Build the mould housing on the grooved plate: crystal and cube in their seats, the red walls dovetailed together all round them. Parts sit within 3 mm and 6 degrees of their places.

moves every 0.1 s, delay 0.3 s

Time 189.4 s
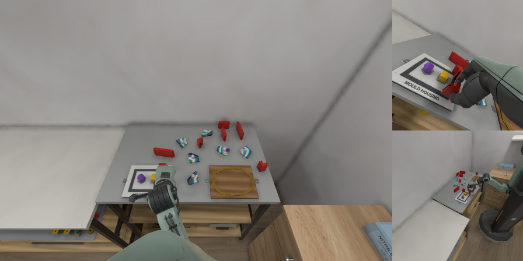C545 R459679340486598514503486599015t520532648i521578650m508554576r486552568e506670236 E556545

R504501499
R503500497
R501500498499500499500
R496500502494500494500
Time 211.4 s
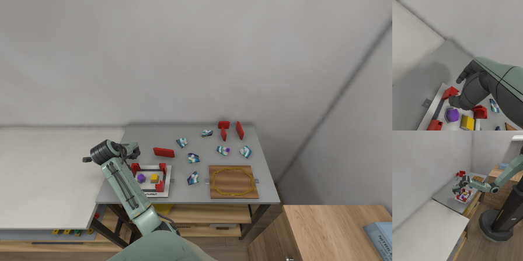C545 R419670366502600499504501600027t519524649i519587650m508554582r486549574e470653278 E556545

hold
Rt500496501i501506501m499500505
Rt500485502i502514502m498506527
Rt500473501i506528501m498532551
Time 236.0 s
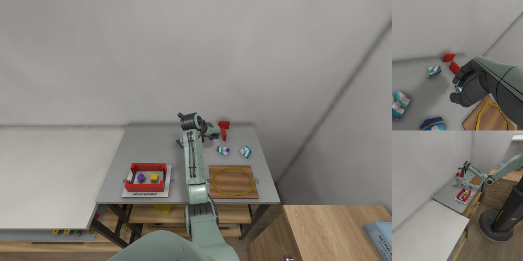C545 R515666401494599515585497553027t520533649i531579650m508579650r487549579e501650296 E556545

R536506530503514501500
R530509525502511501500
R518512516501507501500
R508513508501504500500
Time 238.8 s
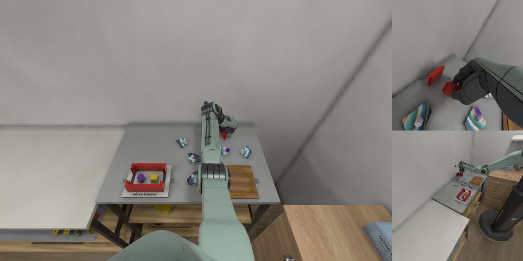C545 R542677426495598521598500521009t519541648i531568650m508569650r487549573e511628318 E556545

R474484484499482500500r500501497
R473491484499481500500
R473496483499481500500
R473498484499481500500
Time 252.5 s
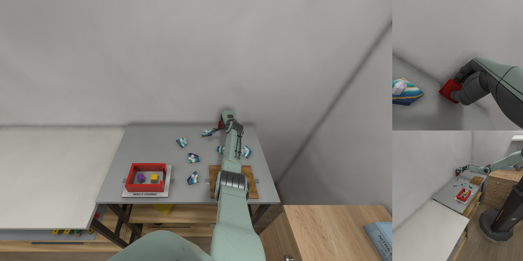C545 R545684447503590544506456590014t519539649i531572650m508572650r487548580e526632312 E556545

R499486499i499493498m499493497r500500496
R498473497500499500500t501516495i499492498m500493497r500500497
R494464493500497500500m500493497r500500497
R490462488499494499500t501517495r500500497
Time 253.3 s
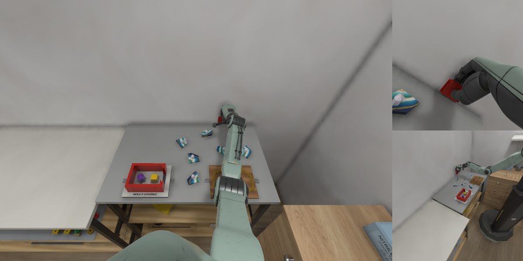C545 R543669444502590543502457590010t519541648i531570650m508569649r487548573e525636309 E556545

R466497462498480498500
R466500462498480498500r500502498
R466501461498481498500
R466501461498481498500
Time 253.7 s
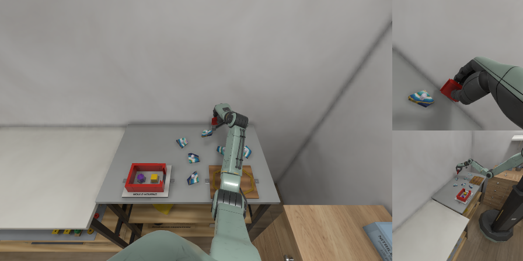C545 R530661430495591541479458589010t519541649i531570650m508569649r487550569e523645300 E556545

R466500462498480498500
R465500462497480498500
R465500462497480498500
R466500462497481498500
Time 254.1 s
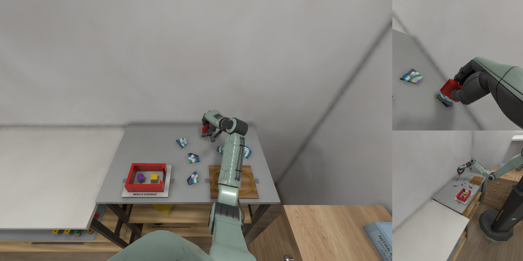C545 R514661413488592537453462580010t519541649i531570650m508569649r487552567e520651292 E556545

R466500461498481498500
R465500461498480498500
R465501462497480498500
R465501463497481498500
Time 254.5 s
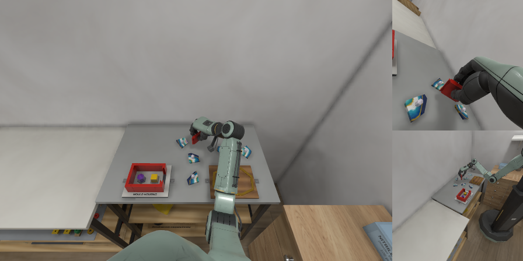C545 R499661396483594530431466564010t519541649i531570650m508569649r487552567e517655287 E556545

R465500463498481498500
R465500462497480498500
R465500461497480498500
R465500462498481498500
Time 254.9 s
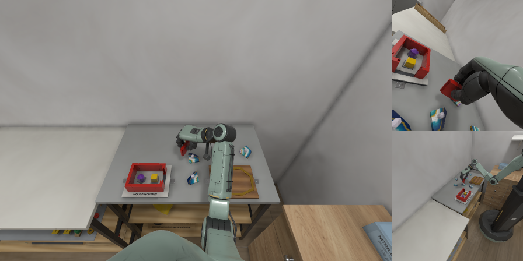C545 R483661379479595523414471543010t519541649i531570650m508569649r487552567e513657284 E556545

R467502465498482498500
R472505470498485498500
R480508478498489499500
R488510488498493500500t501517494m499494498
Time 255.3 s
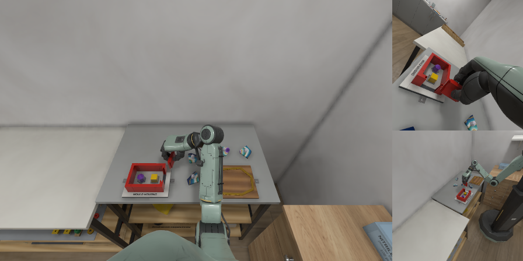C545 R468661362478596514405475517010t519541649i531570650m508569649r487552567e508659282 E556545

R495508495
hold
hold
hold
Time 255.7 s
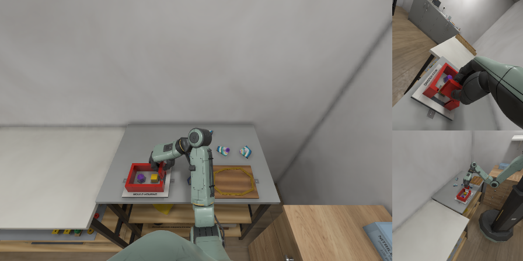C545 R459664353478597508402478501010t519541649i531570650m508570649r487552567e504660280 E556545

hold
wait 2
R500502500499498502500
R501503501498496504500
R501502501498497503500
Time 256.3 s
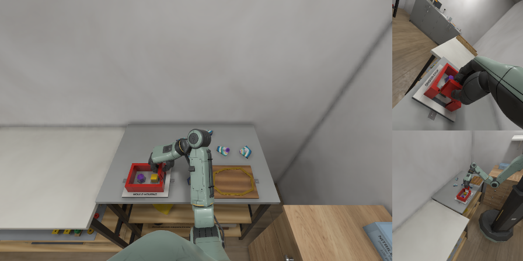C545 R458665352478597508403478501010t519541648i531570650m508570649r487552567e504660279 E556545

R501502500
R500503500
R500503500
R500502499
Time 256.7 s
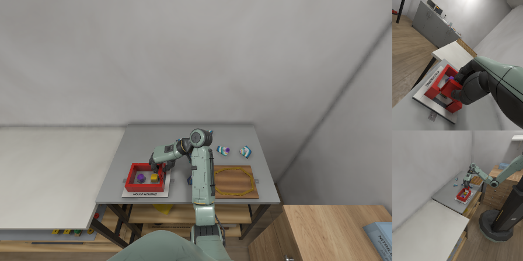C545 R458666352474596504403474498010t519541648i531570650m508570649r487552567e505659280 E556545

R500502499499500500500
R500502502496500500500
R500502504493500500500
R500501503495500500500
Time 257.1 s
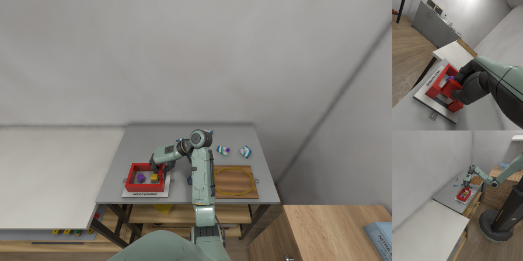C545 R458668352474596504403474498010t519541648i531570650m508570649r487552567e505660280 E556545

R500501501498500500500
hold
hold
hold
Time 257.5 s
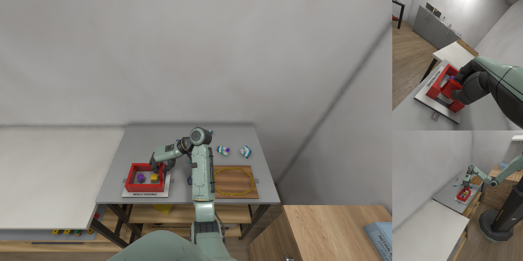C545 R458668353474596497404474500010t519541648i531570650m508570649r487552567e505658282 E556545

hold
hold
R501507500
R501515500
R500519500
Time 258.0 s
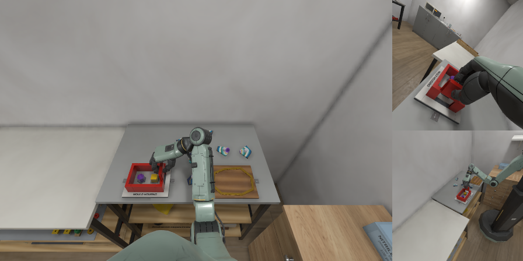C545 R458668353474596497404474500010t519541648i531570650m508570649r487552567e505658282 E556545

R500519500501501501500
R500518499
R500515500
R500512500
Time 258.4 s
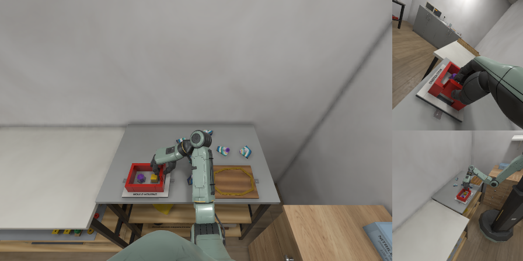C545 R458674353474596497404474500010t519541648i531570650m508570649r487552567e505659281 E556545

R500508500
hold
hold
hold
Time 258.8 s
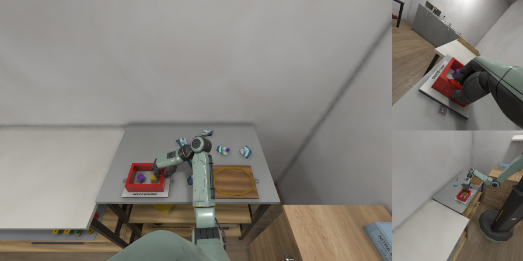C545 R458681353473596498404473500010t519541648i531570650m508570649r487552567e505661278 E556545

R500501500
R501502500
R501503500
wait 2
R500503500t501512496i499494498m500495499
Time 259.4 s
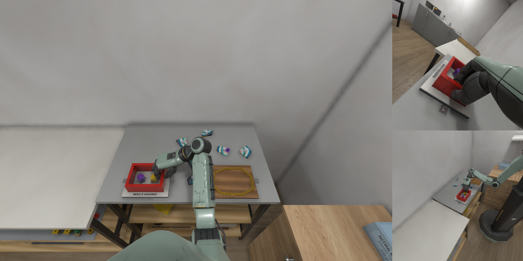C545 R458682353473596498404473500010t519541648i531570650m508570649r487552567e505661277 E556545

R500503500499501500500t500504499i500498500m500498500
Rt500499500i500501500m500500499
Rm500500499
Rt500499500m500501499
R500499500t500499500i500501500
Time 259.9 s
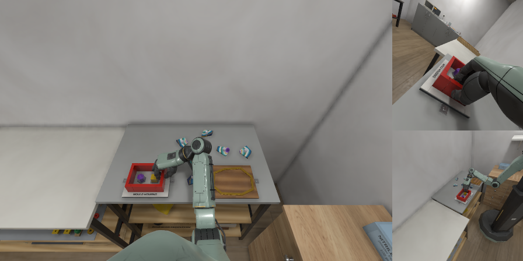C545 R458682353473596498404473501011t519541648i531571650m508571650r487552567e505661277 E556545

R500488499t500497500i500503500m500503500
R500475500501499500500m500502500r500500501
R500463500t500495500i500505500m500505500r500499502
R500457500t500493500i500507500m500507500r500498506
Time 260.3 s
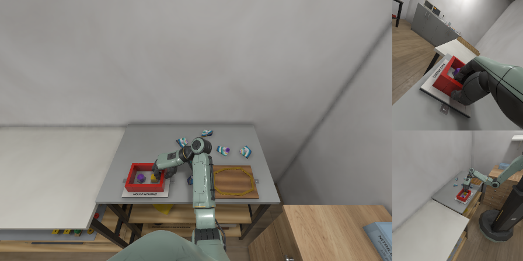C545 R458682353473596498404473501014t519539648i531573650m508572649r487552567e505661277 E556545

R500458500t501490500i500510500m500510500r500499506
R500465500t501489500i500511500m500511500r500499507
R500474500t500488500i500511500m500512500r500499506
R500483500t500489500i500511500m500511500r500498505
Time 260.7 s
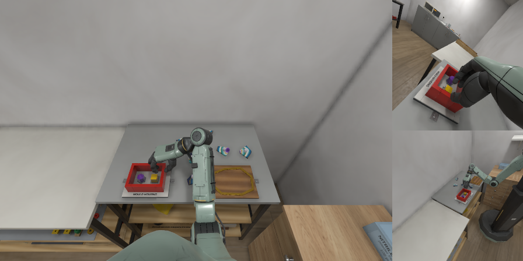C545 R458665353473596499404473500027t519533648i531579650m508579649r487550571e505659282 E556545

R500491500t500488500i500511500m500511500r500499503
Rt500489500i500511500m500511500
Rt500488500i500511500m500511500
Rt500489500i500511500m500511500
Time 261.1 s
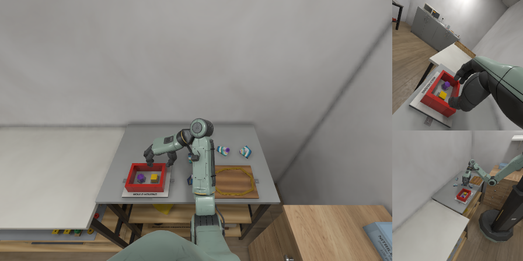C545 R458655353473596498404473500055t519519648i531593650m508594649r487548579e505656287 E556545

Rt500489500i500511500m500511500
Rt500489500i500511500m500511500
Rt500489500i500510500m500511500
Rt500489499i500509500m500511500
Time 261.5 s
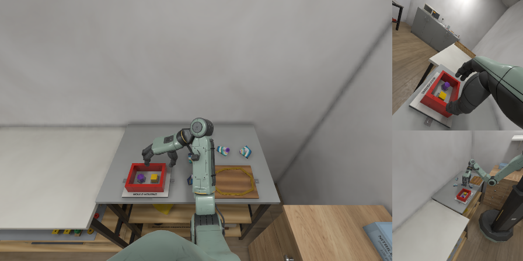C545 R458655353473596498404473500084t519505648i531608650m508608649r487548579e505655288 E556545

Rt500491499i499505500m500509500
Ri500505499
Ri500503499
hold
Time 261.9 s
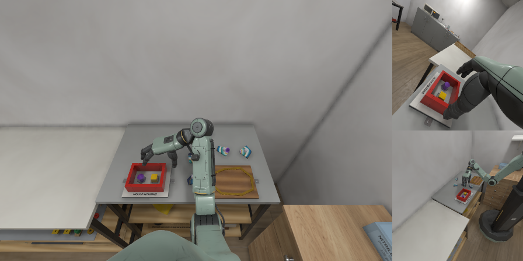C545 R458655353473596498404473500112t519491648i531622650m508622650r487548579e505655288 E556545

hold
hold
hold
hold
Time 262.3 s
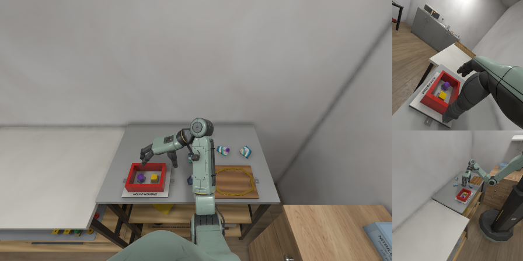C545 R458655353473596498404473500115t519487647i531625649m508625650r487548579e505655287 E556545

hold
hold
hold
hold
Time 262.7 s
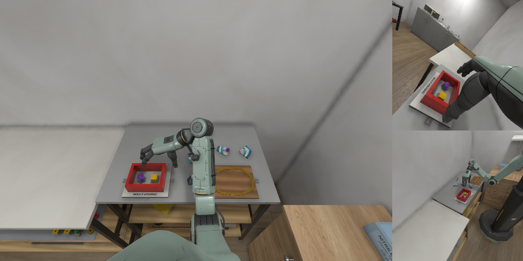C545 R458655353473596498404473500115t519487647i531625649m508625650r487548579e505655287 E556545

hold
hold
hold
hold
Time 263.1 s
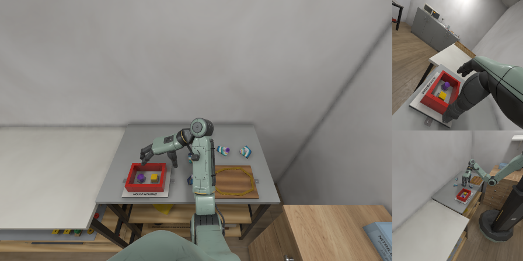C545 R458655353473596498404473500115t519487647i531625649m508625650r487548579e505655287 E556545

done
